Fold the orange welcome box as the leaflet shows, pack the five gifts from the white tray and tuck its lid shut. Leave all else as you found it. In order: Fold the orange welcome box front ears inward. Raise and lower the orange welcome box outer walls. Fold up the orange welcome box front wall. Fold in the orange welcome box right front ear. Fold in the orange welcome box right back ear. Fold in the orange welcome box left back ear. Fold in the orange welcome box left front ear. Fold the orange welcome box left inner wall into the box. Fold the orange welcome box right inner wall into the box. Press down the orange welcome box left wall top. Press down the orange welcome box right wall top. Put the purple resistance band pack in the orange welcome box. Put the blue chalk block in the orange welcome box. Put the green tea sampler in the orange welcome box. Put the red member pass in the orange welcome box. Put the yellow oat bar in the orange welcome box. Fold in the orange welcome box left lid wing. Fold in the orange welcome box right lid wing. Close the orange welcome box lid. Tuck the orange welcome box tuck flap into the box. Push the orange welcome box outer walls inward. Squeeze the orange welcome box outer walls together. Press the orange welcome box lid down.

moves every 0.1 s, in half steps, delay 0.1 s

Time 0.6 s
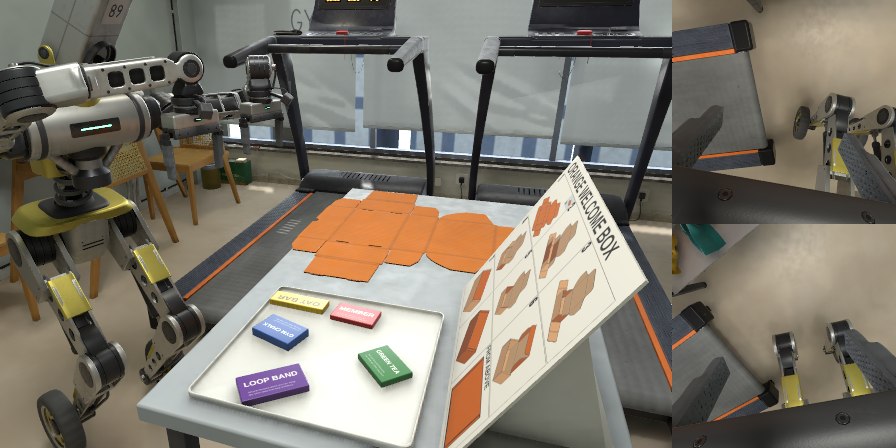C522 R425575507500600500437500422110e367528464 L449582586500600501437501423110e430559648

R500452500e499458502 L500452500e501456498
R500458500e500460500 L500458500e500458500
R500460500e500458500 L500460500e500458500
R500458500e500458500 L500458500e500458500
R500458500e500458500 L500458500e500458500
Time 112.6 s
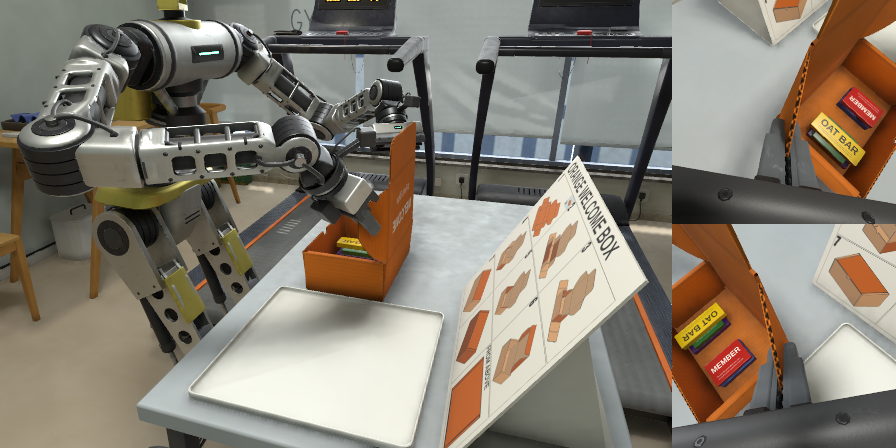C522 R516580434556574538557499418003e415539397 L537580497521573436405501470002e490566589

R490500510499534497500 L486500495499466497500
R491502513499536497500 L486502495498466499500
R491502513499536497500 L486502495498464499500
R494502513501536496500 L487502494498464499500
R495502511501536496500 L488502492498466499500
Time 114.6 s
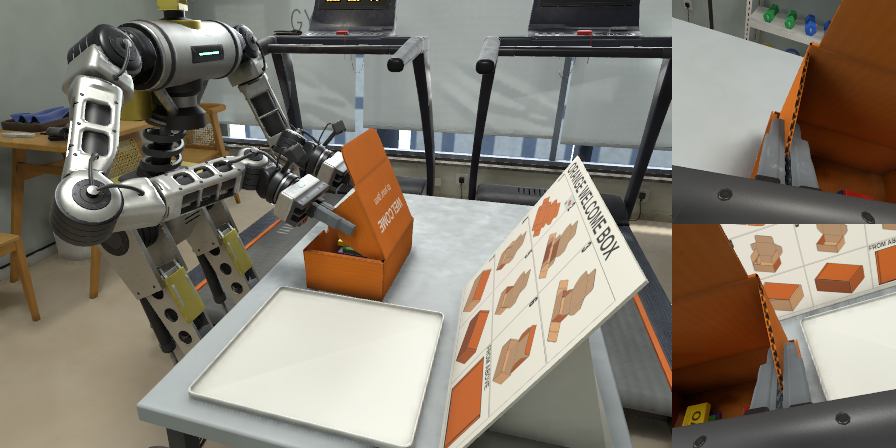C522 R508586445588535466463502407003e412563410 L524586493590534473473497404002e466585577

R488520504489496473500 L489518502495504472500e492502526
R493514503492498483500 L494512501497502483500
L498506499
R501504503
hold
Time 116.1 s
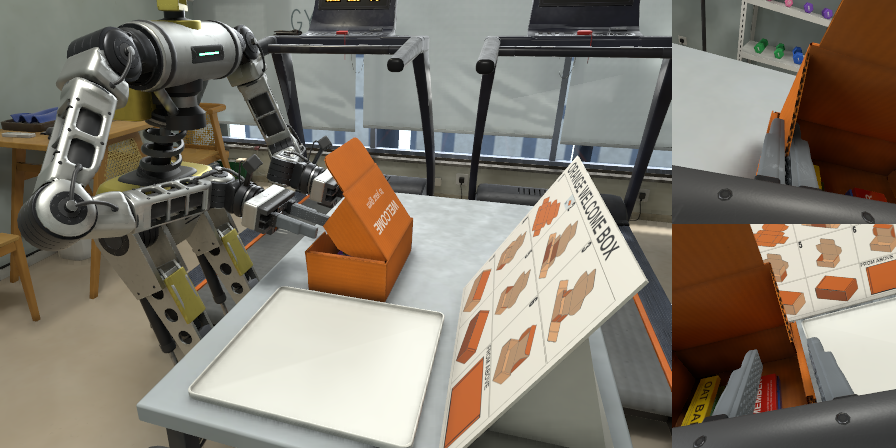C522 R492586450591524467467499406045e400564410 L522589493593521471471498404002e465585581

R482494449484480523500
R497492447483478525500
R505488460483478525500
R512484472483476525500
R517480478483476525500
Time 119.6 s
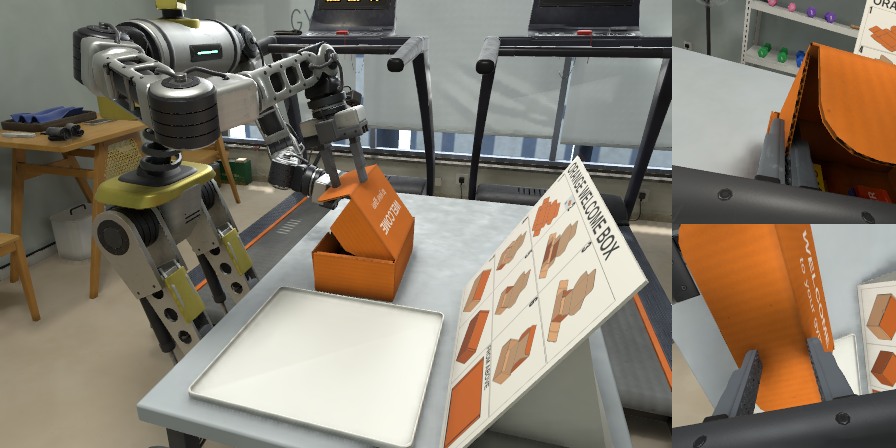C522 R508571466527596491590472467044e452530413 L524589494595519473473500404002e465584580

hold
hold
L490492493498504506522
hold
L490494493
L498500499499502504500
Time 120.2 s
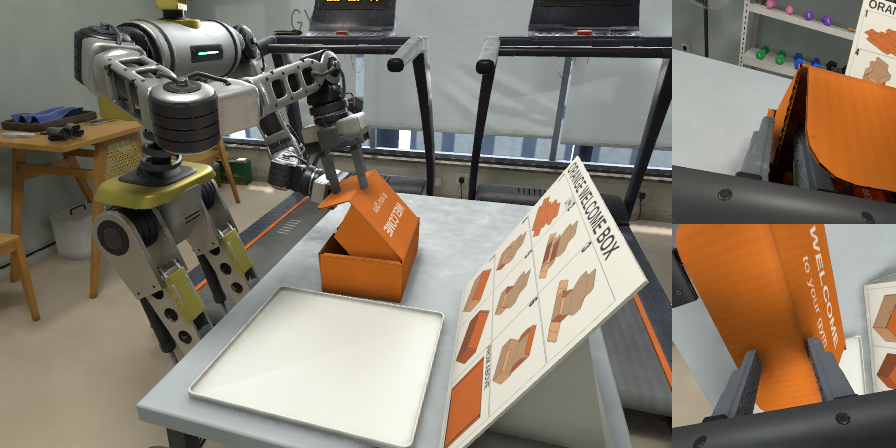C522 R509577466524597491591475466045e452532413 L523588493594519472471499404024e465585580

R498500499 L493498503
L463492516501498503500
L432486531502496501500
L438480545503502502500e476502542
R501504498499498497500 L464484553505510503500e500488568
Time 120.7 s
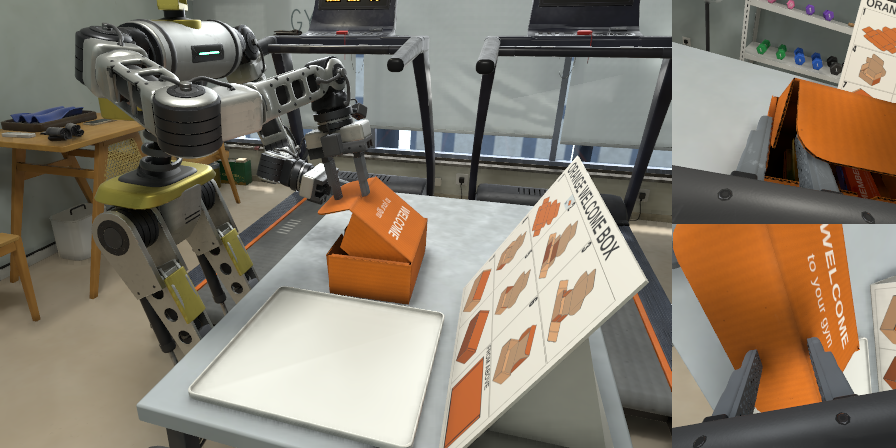C522 R508577466523597492591476466045e452532413 L513586498594521472472498404024e460586586

R502514497495494487500 L498488559509522504500
R502524497490490476500 L522492564514530505500
R498528499490490469500 L534492567514534507500
R493530503489492466500 L536492568514534507500
R489532502489496466500 L534492567513534506500
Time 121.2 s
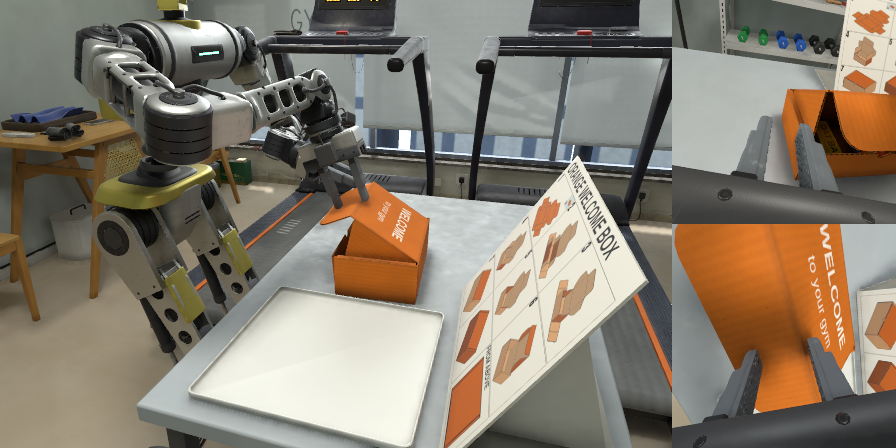C522 R508582465541590488586457474045e447536410 L515583515583530453449506414024e468569616

R488532504489498466500 L530492562513532506500
R488534504489500466500e481530499 L519494540508520506500
R488532504490500472500e486528503 L507498515
R492520502498500496500e496510502
R494506501507500522500e507488500
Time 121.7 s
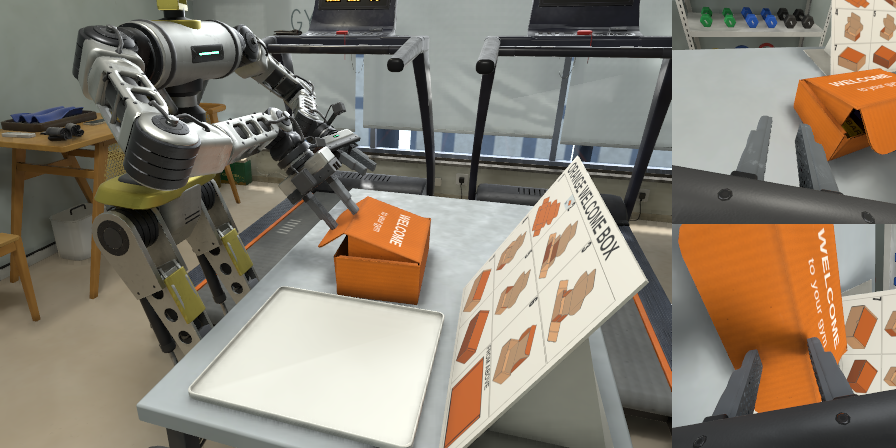C522 R505590466564574481572433480045e443543410 L520581526571537441434509426024e471552629

R497500501511500534500
R494500501510500536500 L500500500
R493500503511500534500
R493500503511500534500
R492502502510500536500
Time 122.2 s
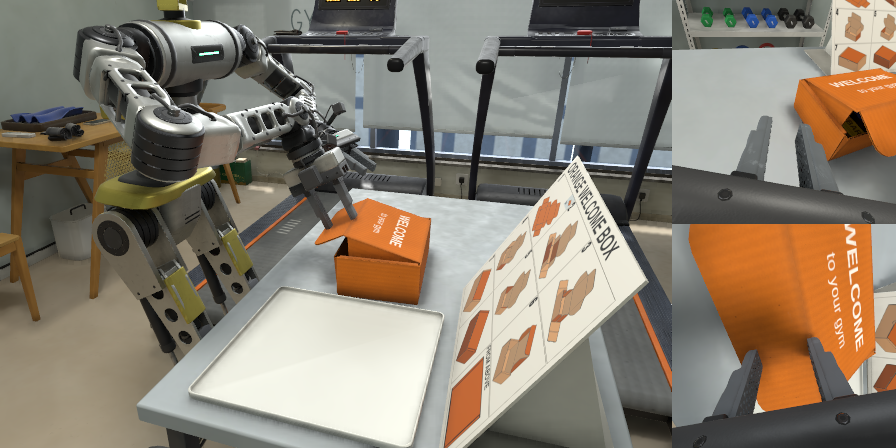C522 R503590467539592489588460475045e446538411 L520581526572537441434509426024e471552629

R489506502510500536500
R488512504511500534500
R487518505509500530500
R488524504505500521500
R493524503503500509500
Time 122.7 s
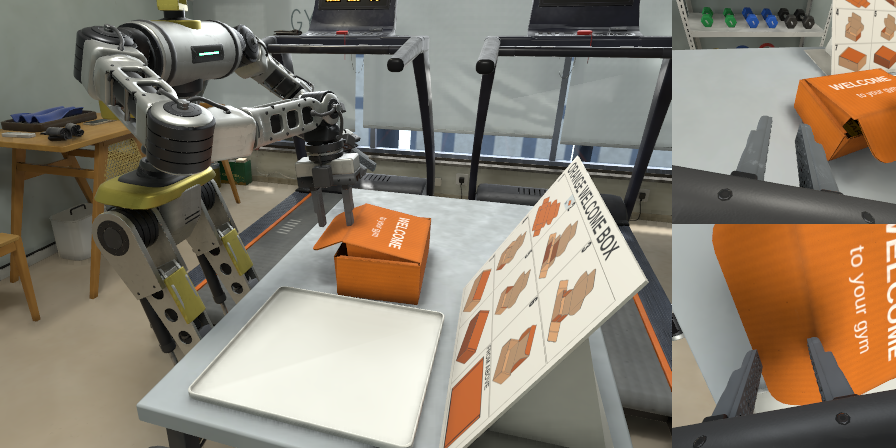C522 R500593468509600497596490473045e450538413 L520581526572537441434509425024e471552629

R497524501
R497522501
R497516501
hold
hold
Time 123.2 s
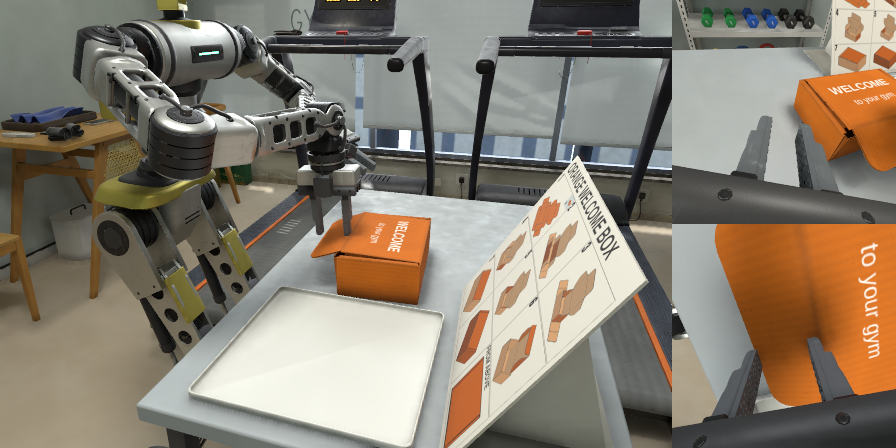C522 R500597468508600498596492473045e449540414 L520581526572537441434509425024e471552629

hold
R498488499501500503540 L500500500500500500540
R493466495501500503540 L500500500500500500540
R481448482501502503540 L500500500500500500540
R462446467499500502525 L500500500500500500540
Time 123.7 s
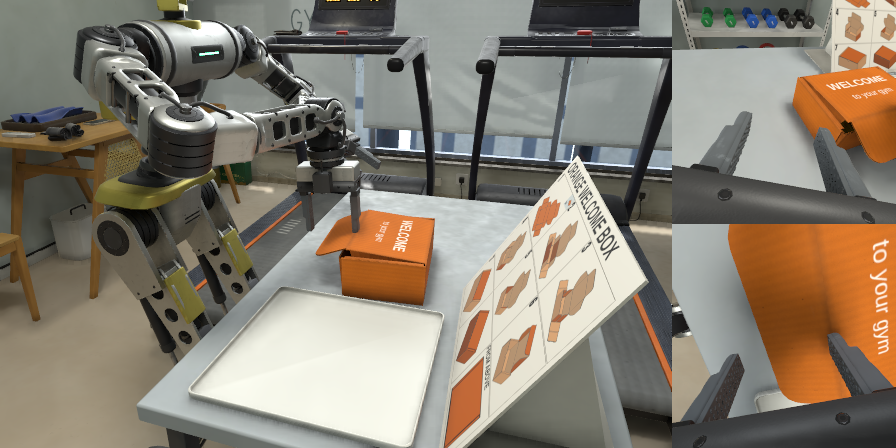C522 R498592467507600498596493473099e448537412 L520581526572537441434509425079e471552629

R451446454500500500500 L500500500501500498525
R445450450e442464453
R440452449 L500500500500500500500
R440452449
R441452448
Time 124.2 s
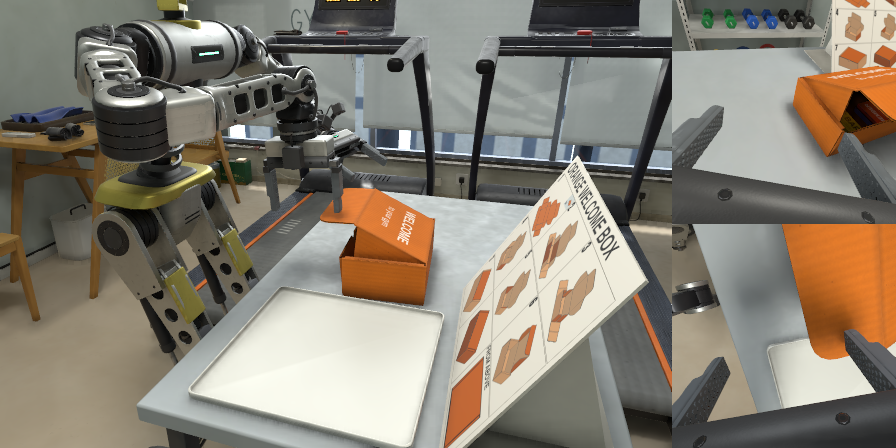C522 R484578454507600498596493472110e432528399 L520581526572537441434510426110e471552629

R445456453
R466474472
R490492490
hold
hold
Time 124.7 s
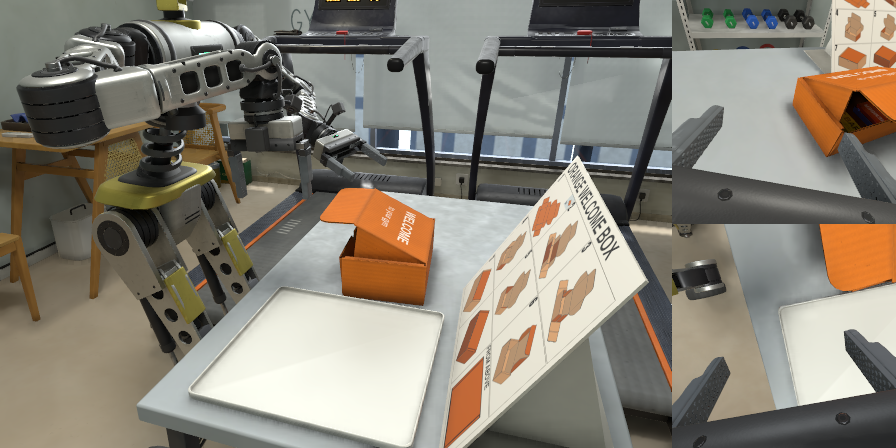C522 R475570446507600498596493472110e422525396 L520581526572537441434510426110e471552629

R500500500500500500460 L507500490509512504480
R500500500500500500460 L514500480517524507500
R500500500500500500460 L517498475520528509500
R503502502498500499482 L514498476520528509500
R521510522498498492500 L515498479520526509500
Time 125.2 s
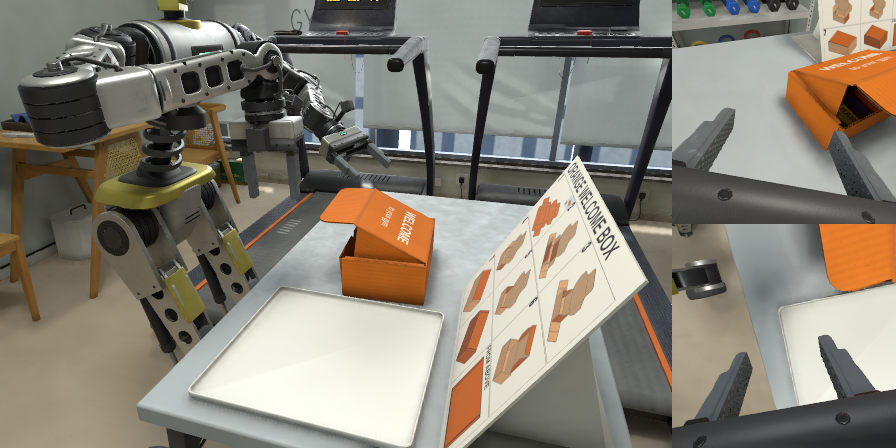C522 R475570446507600498596493472056e422525396 L523581521559548435422514439090e479546627

R540518544497498483500 L516500480519526511500
R548522554495498479500 L515500479519528511500
R550522554495496479500 L513500477520528509500
R550524554495496479500 L513500477520528509500e543468469
R550524554495498479500 L513504477520528509500e543468466
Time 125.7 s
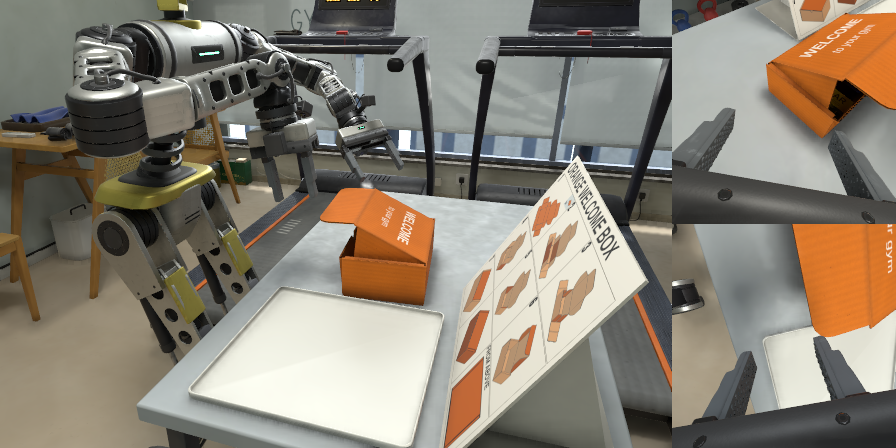C522 R486576459523597494594477475056e437531402 L527581516538565434408516464090e491537621

R548522554495498479500 L513506477520528509500
R547520552495496479500 L513508475520528509500
R544516535497496486500 L514510473520526509500
R539514517499498494500 L514514473520526509500
R534510504 L513518470520528509500
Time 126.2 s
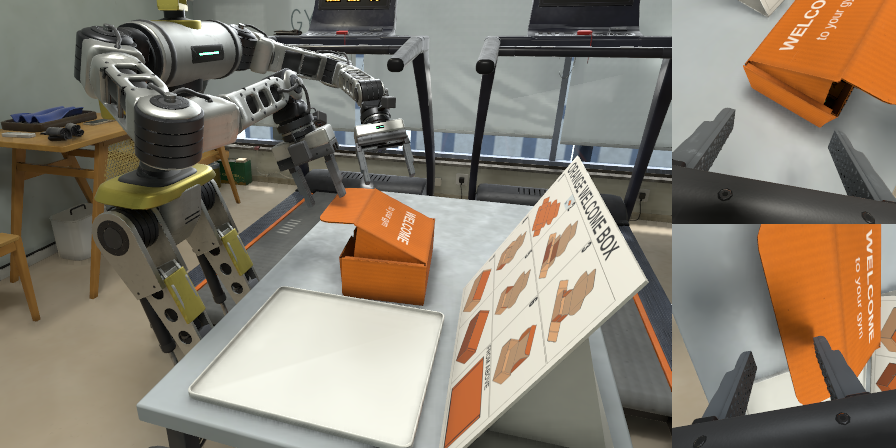C522 R499581471537592491590462479056e448536411 L531583509515579441401512491090e501533608

R528504498501500503500 L513520467520528509500
R523492494502500504500 L513522467520528509500
R519480496502500504500 L513524467519526508500
R514472497502500504500 L509528470515520506500
R512468496501500503500 L504534473512514503500
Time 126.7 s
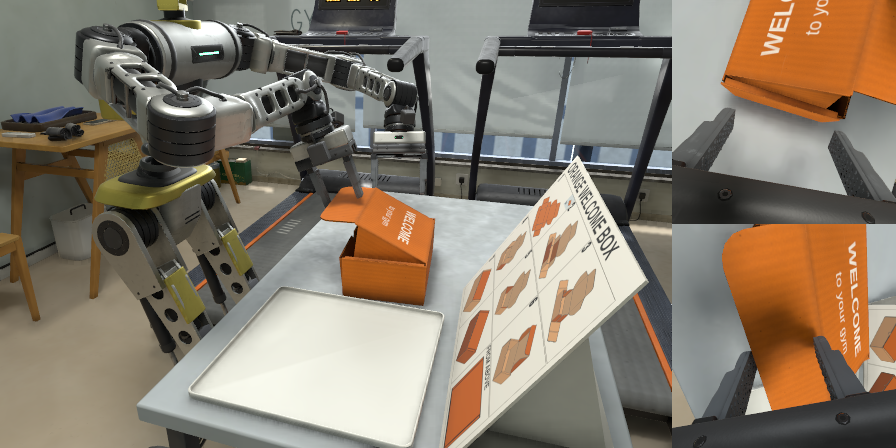C522 R506579470535593492591464479056e451534413 L534589500493589455402502518090e508534588

R512468496e509478501 L499534480
R514468497501500503500e511476502 L497532486
R514470497 L498524492
R515470496500500500500 L499520494
R518470495 L501516496
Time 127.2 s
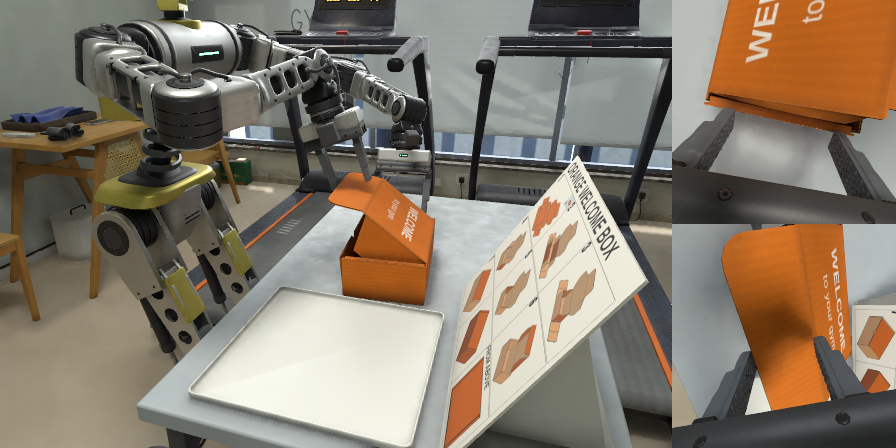C522 R509571469533594492592466479056e453528413 L534597496491591459403500523090e509537582

R517472497 L499516497
R511484498 L499514497500500500500
R504496498 L500514500
L500514500
hold
hold
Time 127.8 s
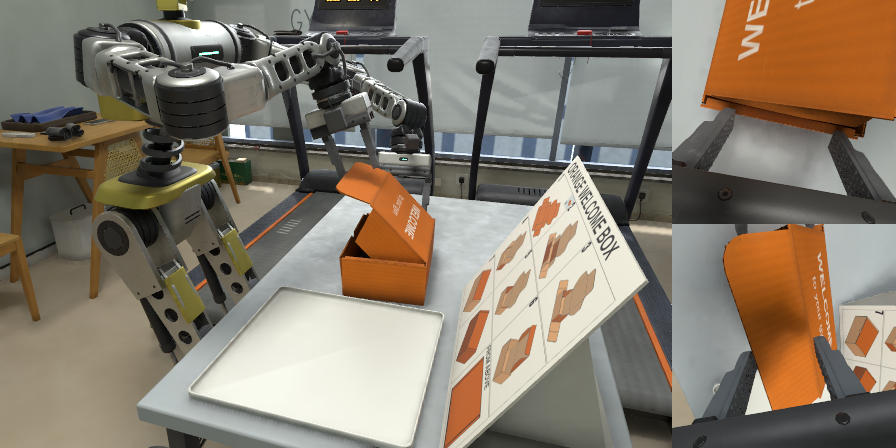C522 R512566469533594492591466479056e454526414 L534598495490590458403500523090e508538582

hold
hold
R502502497
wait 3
R500490500502500508500 L501518498
R503480499503500514500 L499522497
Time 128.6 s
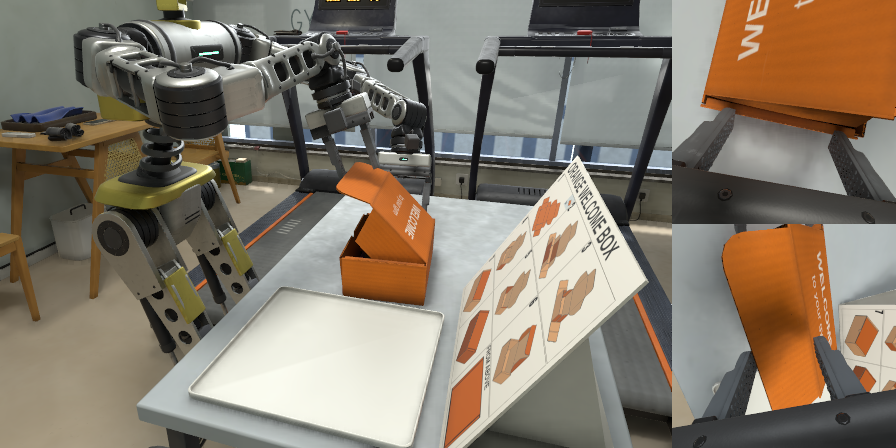C522 R512565469531595492592468478056e455526414 L534598495490590458403500523090e508538582

R516484499503500514500 L499524497
R525500495504500512500
R519518494
R508532496500500500500
R498540499497500491500
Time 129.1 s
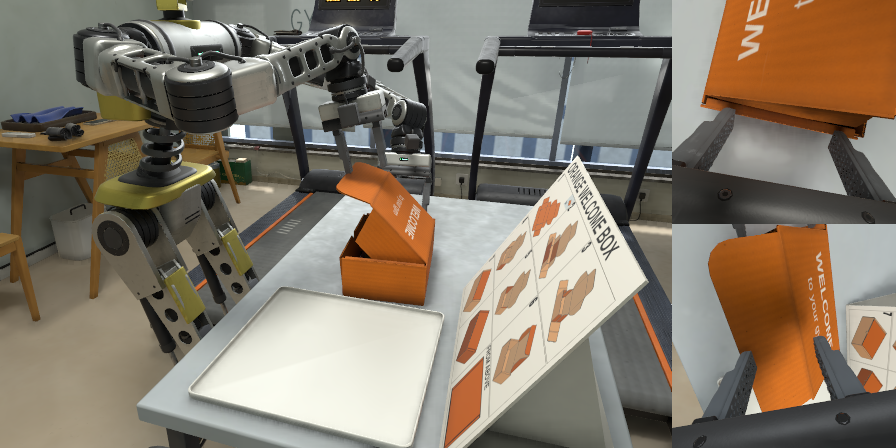C522 R515566468524597494594476478056e457526416 L534598495490590458403500523090e508538582

R497542501496500481500
R501542498494500474500
R508542496493500471500
R516542494495500475500
R524540493495500482500
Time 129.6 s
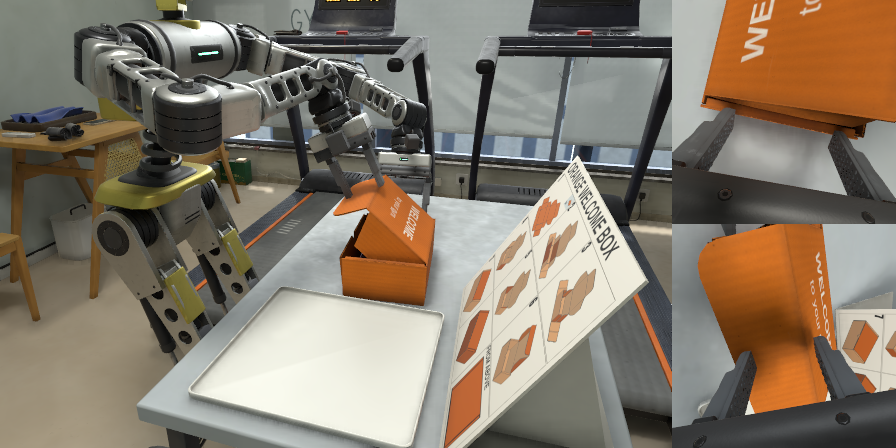C522 R515577468544589490587454479056e452533413 L534598495490590458403500523090e508538582

R532538493497500493500
R534532492501500503500
R523520494
hold
R506504499
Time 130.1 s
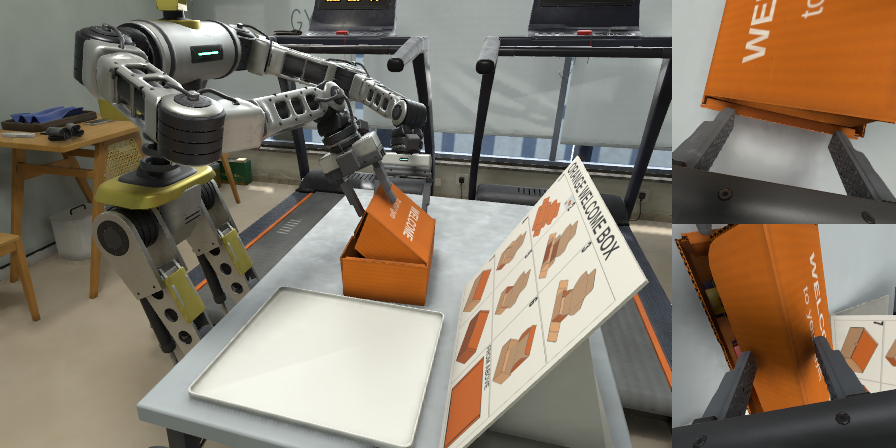C522 R521583467546588489586453480056e453536415 L534598495490590458403500523090e508538582

hold
hold
R501518498502500501500
R498534499502500504500
R497540498502500508500
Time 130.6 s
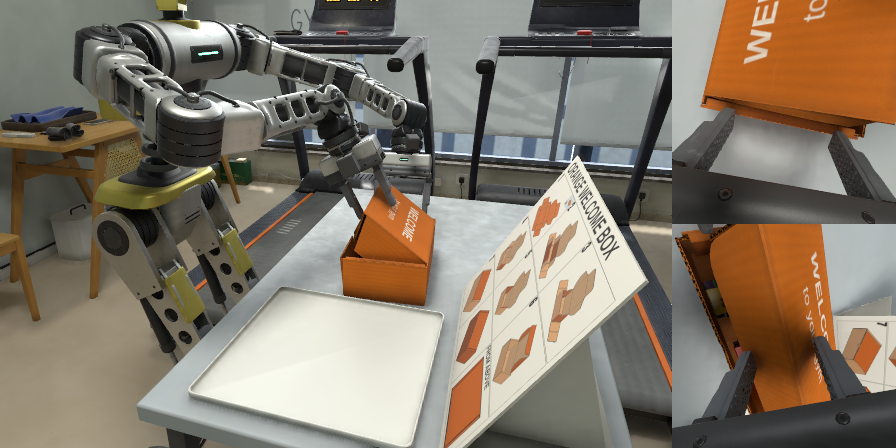C522 R520587467544589490587455480056e452537415 L534598495490590458403500523090e508538582

R497538498504500512500
R491528499506500523500
R487516501507500532500e517490511
R482512502507500536500
R478514504507500536500
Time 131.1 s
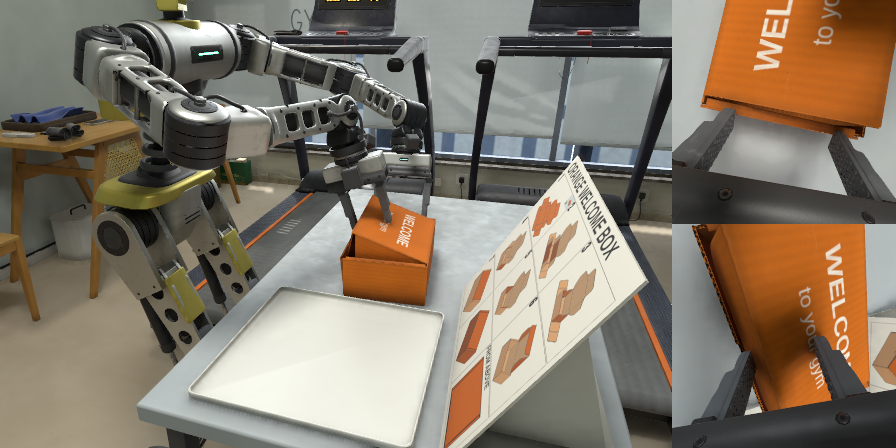C522 R517592467524597494594475478056e455537418 L534598495490590457403500523090e508538582

R479518505508500527500
R485520504505500518500
R488526504503500514500
R491528503502500511500
R492524502
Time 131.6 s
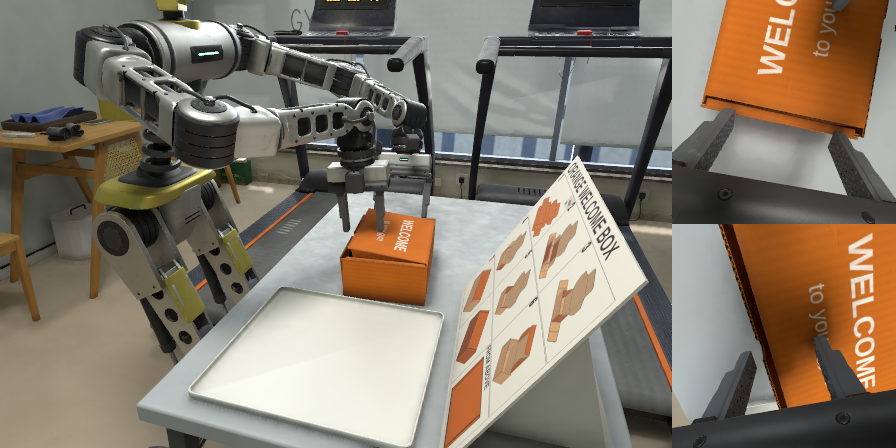C522 R514595468509600498597490477056e457538420 L534598495490590458403500523090e508538582

hold
hold
hold
hold
R498512499501498503500
R506500499499498497500
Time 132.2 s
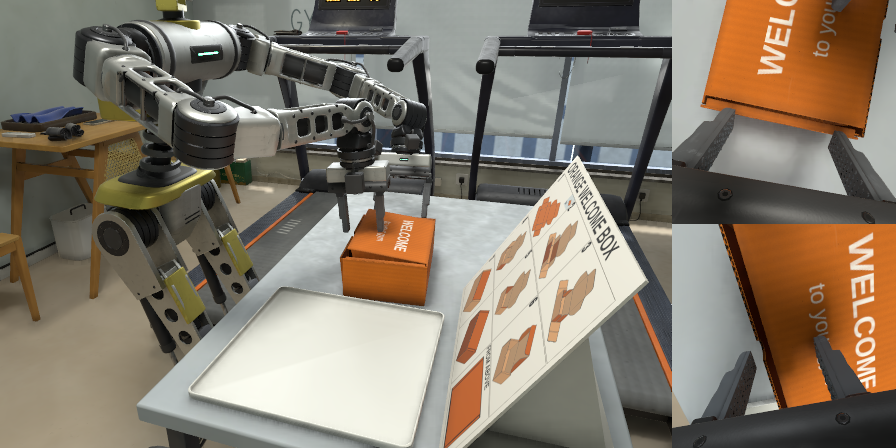C522 R514595468511599498597489477056e456538420 L534598495490590457403500523090e508538582

R515496496498500496500
R522496493498500496500
R521498495
R517498497501500498500
R512488496
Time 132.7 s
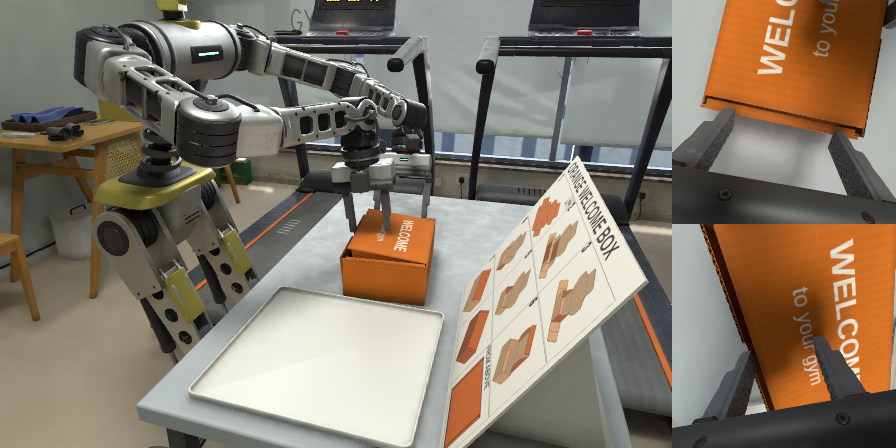C522 R518594467514599496596486478056e457537420 L534598495490590458403500523090e508538582

R509476497
R509468497
R507470493 L499520502
R488472475505498496500 L499504504e502488504
R468476454509496494500 L502486508502500497500e503484509
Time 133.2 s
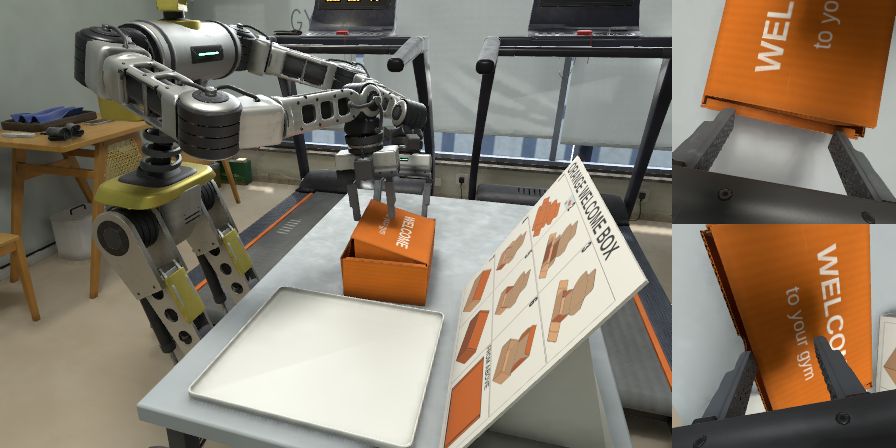C522 R518587464515599498596485478056e456534418 L534598495490590458403500523090e509537582

R465486437518494488500 L500478510493502493500e498492528
R474492431525492485500 L501484513482502490500
R479496428527492482500 L503504517476502489500
R483498430527492482500 L503516517473504486500
R488506436528490483500 L501520516469504486500
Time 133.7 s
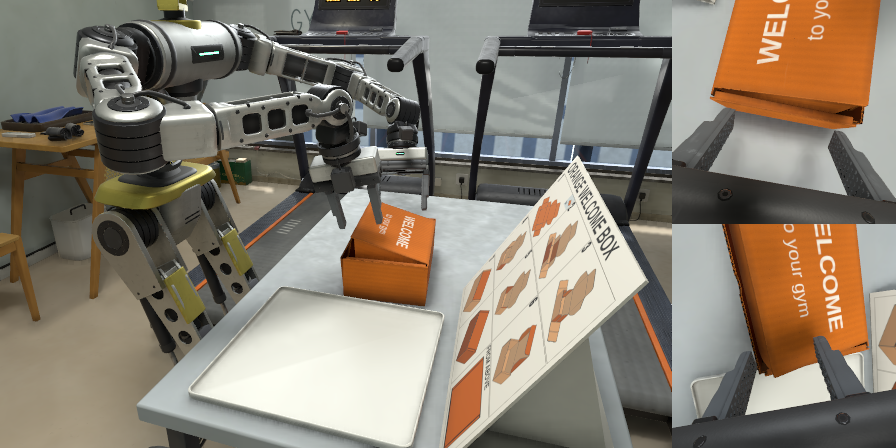C522 R511584446528594520595476480056e432535401 L535597499497583444404513524090e505539593

R497514444528490483500 L501518513469504486500
R507528454528490480500 L500522510473504486500
R517538465528490480500 L498526503476502489500
R523548474527492482500 L495528489486502493500
R526552479527492482500 L496524481495500497500
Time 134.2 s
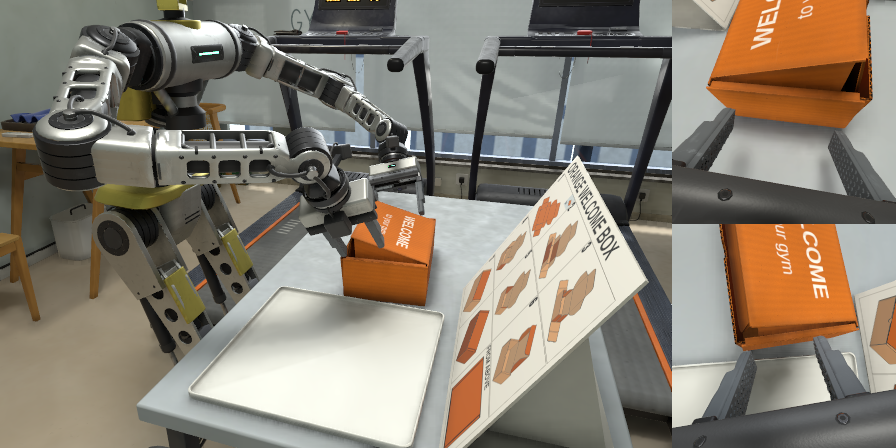C522 R514592435540579547592465481056e421540399 L534603500504568427407529522090e499548601

R528554483525492481500 L496514485498500499500
R527554492524492483500e521544526 L498506496
R519544511515494489500
R513532523506496495500
R506516519 L500500500
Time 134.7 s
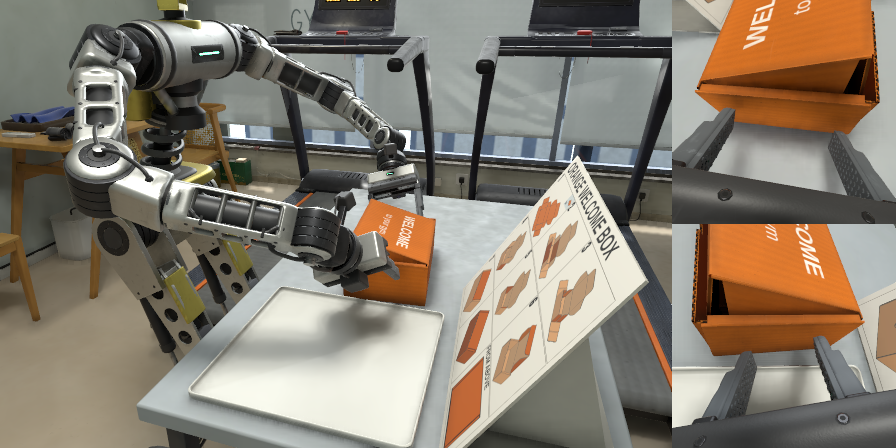C522 R520604435545564562588458479056e425550405 L534605498504568426407529522090e499549600

R502506508
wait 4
R499500502
hold
R499500502
hold
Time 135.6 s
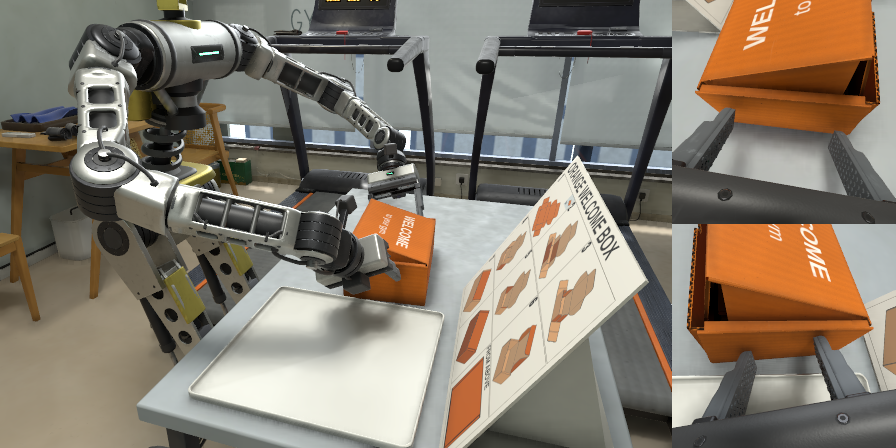C522 R520605436545564562588458480056e426551405 L534605498504568426407529522090e499549600

hold
R502500508 L498500492
R505500518 L497500483
R506500519 L497500483
R505500521 L495500482
R505496521503498502500 L494496481498500503500
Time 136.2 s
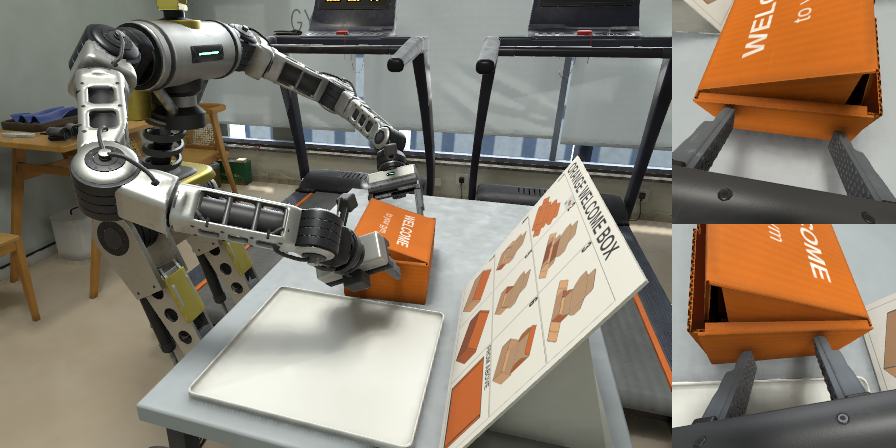C522 R520605437545565561588458479056e426551405 L534605497504568427407529522090e499549598

R503490521505498506500 L492490483500500507500
R500482522507498515500 L489482485500500517500
R497476522509498523500 L484476484502500526500
R497476522510498531500 L484474484505500532500
R494476523512500535500 L484474484504500537500e515488471
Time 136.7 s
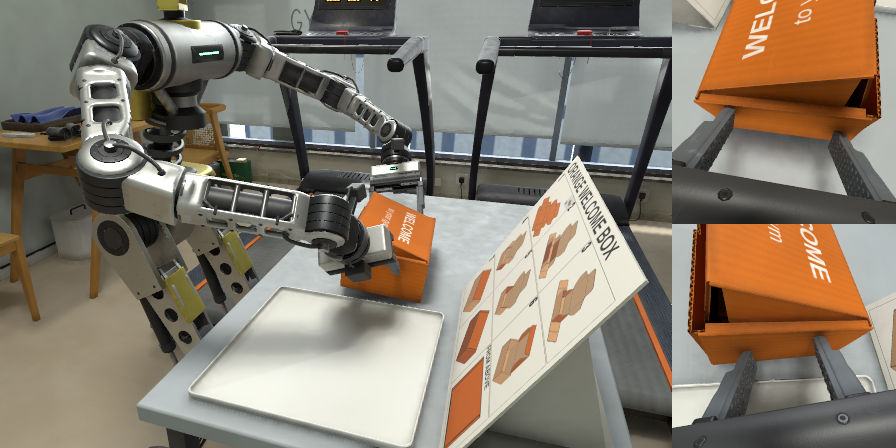C522 R519601437534570563594474478056e430547405 L533601497493572431403512522090e501547596

R494478523514500536500 L484476484503500538500e514490469
R494480523515500535500 L481478485504500537500
R497482522513500533500 L484478484504500537500
R495486511509500533500 L486486493506500533500
R492488504509500530500 L488490499506500531500
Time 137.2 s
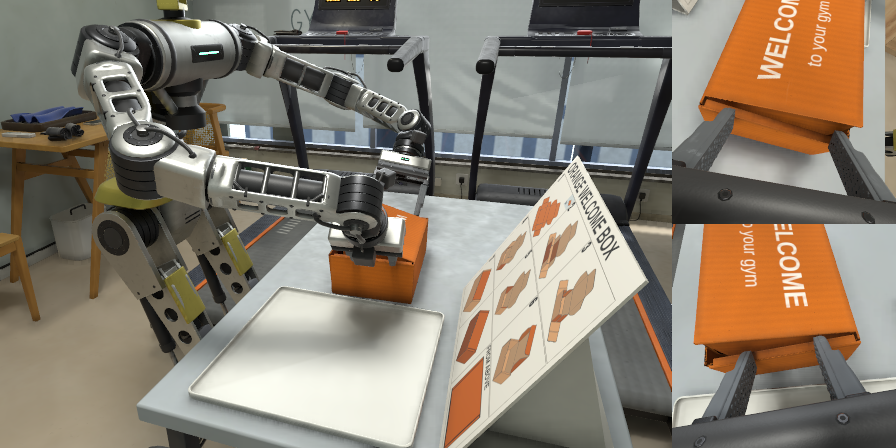C522 R517595440511571570597508477056e441544409 L530595496470569435405479522090e505545589

R492492504507500529500 L488492499507500529500
R493494503508500527500 L490496500507500529500
R493496503506500526500 L489498502507500529500
R491498503506500526500 L488502504507502529500
R492500502505500525500 L488504504506502526500
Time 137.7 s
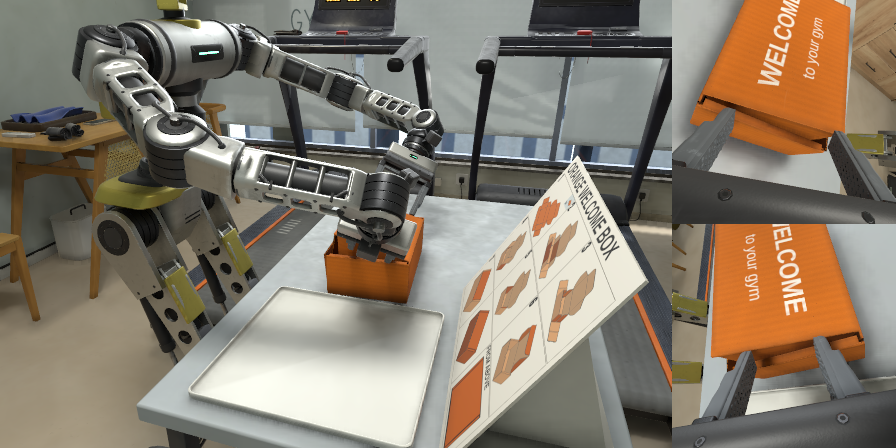C522 R515593441494567574592533478056e450542415 L528592496454563437413456520089e506545582

R494502501 L491508503508500517500
R496506502500498507500 L492512502
R497506501 L492514502504502505500
hold
hold
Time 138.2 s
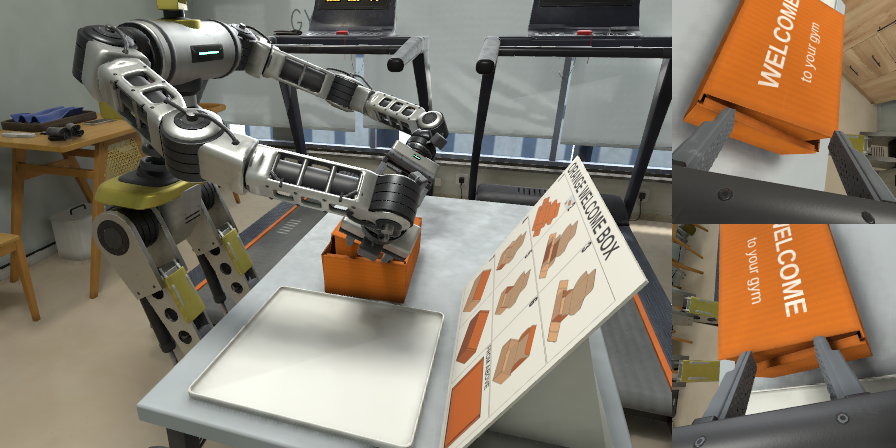C522 R515592441490565575590538479056e452541417 L528591496450560438415451520089e506545580

R487496484499500494500 L493504522501502498500
R476490471497500486500e450494453 L489498541500502490500
R471498475497502476500e429498444 L487500537495502479500e491492566
R471510490495502468500 L484508523489502470500e486496563
R471518497495502465500 L483516518487502467500
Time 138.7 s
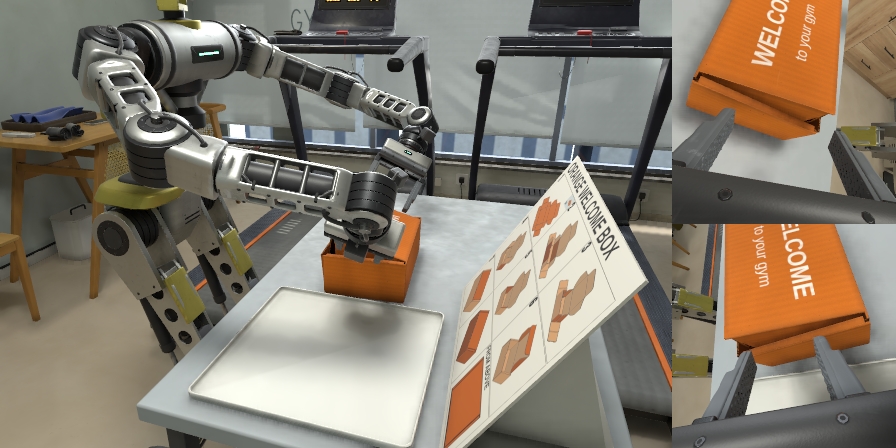C522 R509593437501568573595522478056e438542407 L525592502459565436409465522090e504544593

R472516498496500463500 L481518516488502465500
R474518499496500463500 L481518516488500465500
R475516497495502465500 L483518515488500468500
R484510499497502479500 L489510509492500480500
hold
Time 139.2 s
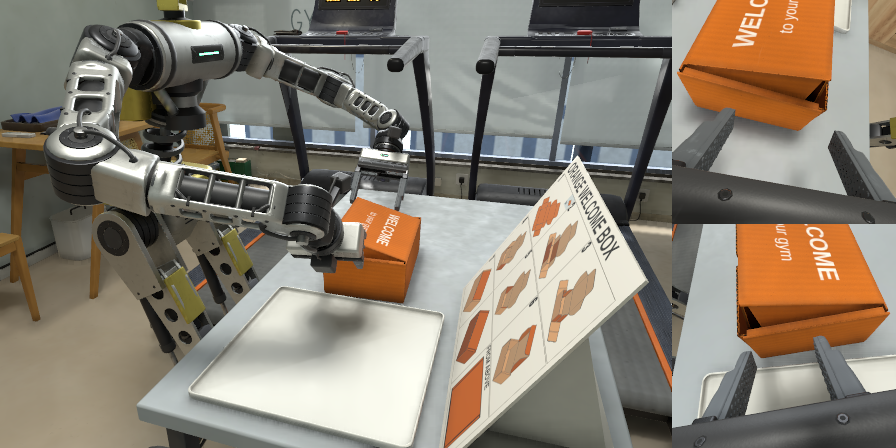C522 R503597437523567570597492476056e420544400 L520596506478567429403495525090e497546606

R502500501500500500500
R500500500
hold
hold
hold
R500502500
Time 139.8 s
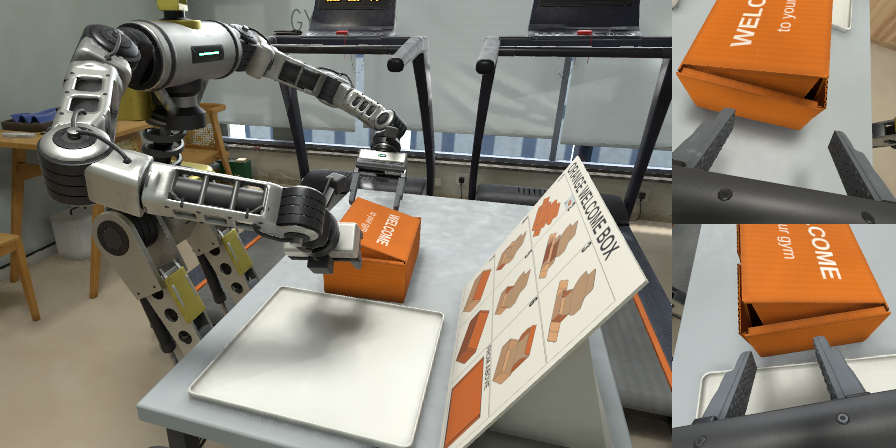C522 R503597437523567570597492476056e420544400 L521596506478567429403495525090e497546606

hold
hold
hold
R499510502499500484460 L497510501495502487460
R495520504496500471460 L493520500490502472460
R489522505495500465460 L490524500488500465460
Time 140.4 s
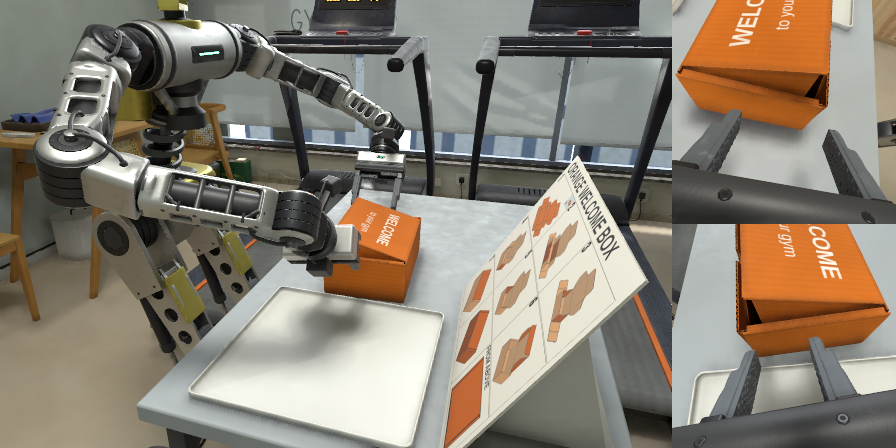C522 R502599437530565569595481477017e416545400 L520599506484566427404506526049e495547608

R491520503495502465484 L491522499487500467460
R493522507494502467500 L491522496487500469462e484508516
R497522512494502469500 L491522492489500470500
R500518517498500482500 L491516484494500481500
R504512522500500493500 L490512479497500493500
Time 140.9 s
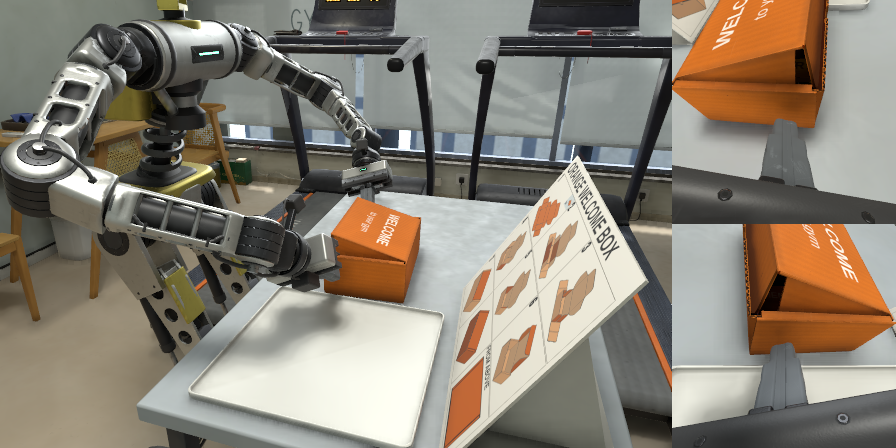C522 R501605440547558566586455477000e407548400 L517604504501561420409534524000e491550612

R507506522 L494506477
R505502521e507498500 L495504482
R505500521 L495500482
R505500525 L493500478
R504500527 L491500477
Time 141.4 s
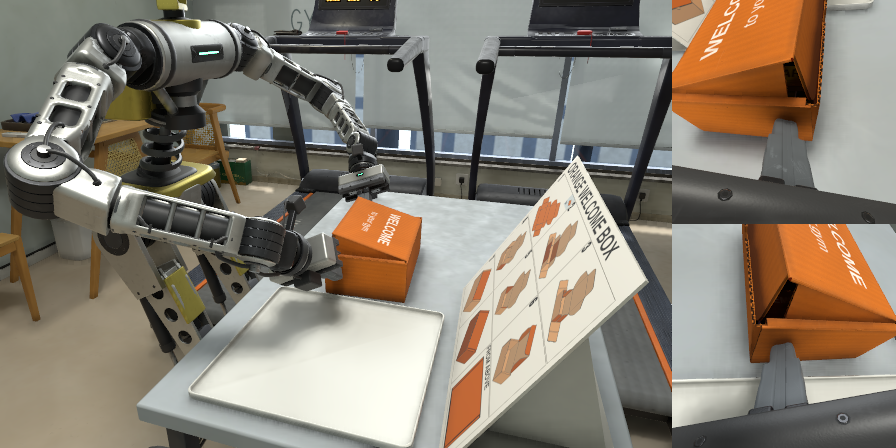C522 R502605442549558565586454477000e408548400 L517605501503561421409535523000e492551609

hold
hold
R508492527507496507500 L494492477499502509500
R512482525510496517500 L497484476502502518500
R517472524512496525500 L504470473504502527500
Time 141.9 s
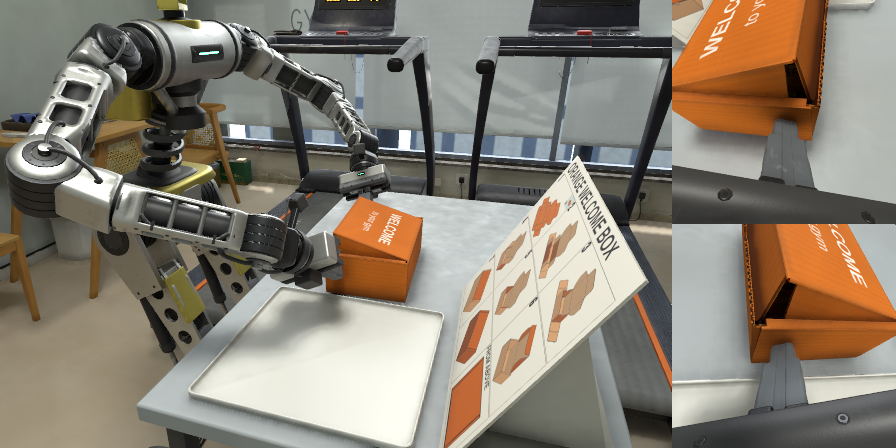C522 R503604442546560565588460476000e410547400 L518604501500563422407529524000e494550608

R520466524515496532500 L506462473505504532500
R524462521515496535500 L509460472504504537500
R527464521515496535500 L512460472506502538500
R530466520515498535500 L515462471506502538500
R531468519514498536500 L516464470504502537500
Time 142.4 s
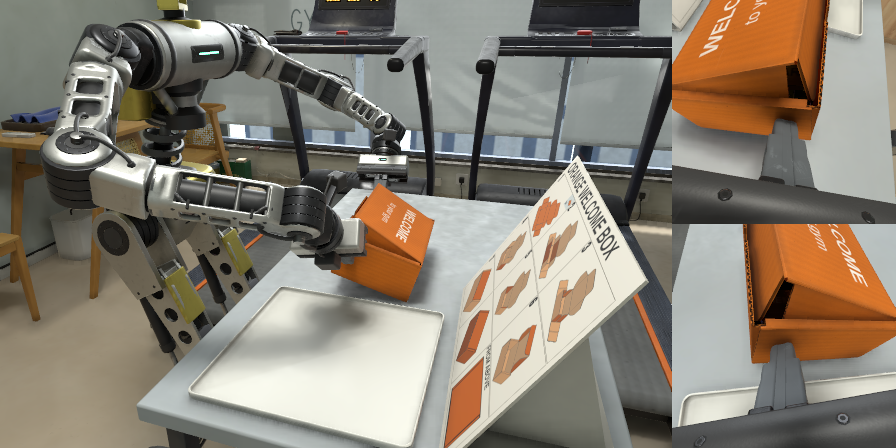C522 R508595441526566571596491473000e423545401 L524595499479566428403496525000e500547600

R532470517513498533500 L516466470504502537500
R534472518515498532500 L515470471503502534500e525490442
R531476519514498529500e575488532 L515474471503502531500
R531478519514498526500 L513478470502500528500
R531480519511498522500 L512480472501500527500
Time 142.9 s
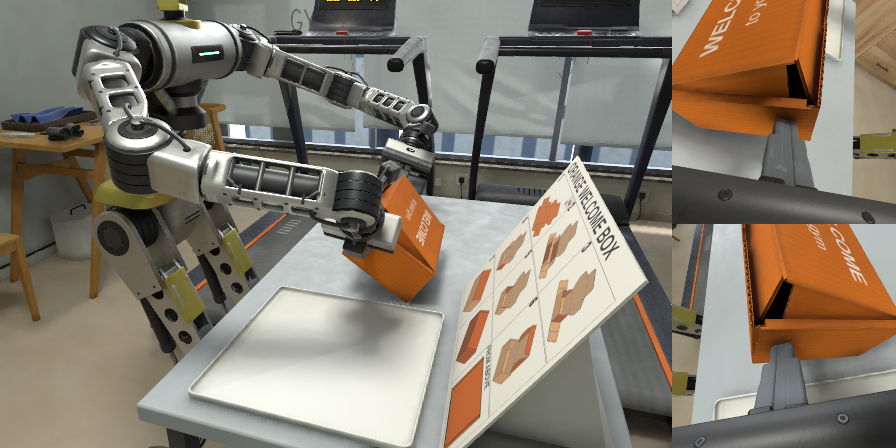C522 R515589439507564576594522473000e441541408 L531589497460562433409466523000e505544587

R528484519510496521500 L509482472500502524500
R525488520510498517500 L506486473501502520500
R522490520508498513500 L504488473500500514500
R514492522 L498492474497500508500
R510494524504498501500 L491494477
